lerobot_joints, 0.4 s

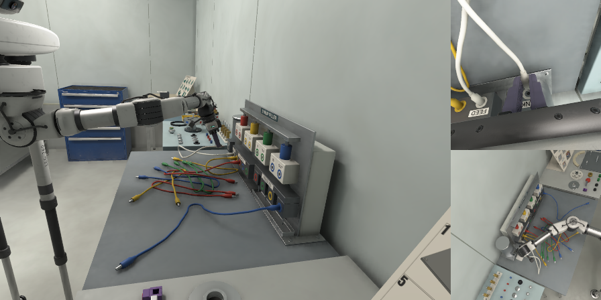R joints -13 99 -94 66 81 -79 61, 761 488 873, 35 11 -93, -34 94 -1, 13. Torso joints 546. Base. Camera 926 -680 1240, -10 94 -32, 99 13 5
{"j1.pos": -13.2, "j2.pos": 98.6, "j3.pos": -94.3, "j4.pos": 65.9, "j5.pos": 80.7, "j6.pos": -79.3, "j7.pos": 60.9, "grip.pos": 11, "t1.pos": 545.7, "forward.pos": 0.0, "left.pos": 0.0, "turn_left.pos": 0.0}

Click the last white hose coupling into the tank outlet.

{"j1.pos": -13.4, "j2.pos": 98.3, "j3.pos": -94.4, "j4.pos": 65.3, "j5.pos": 80.5, "j6.pos": -79.1, "j7.pos": 60.6, "grip.pos": 0, "t1.pos": 545.7, "forward.pos": -0.1, "left.pos": 0.0, "turn_left.pos": 0.0}
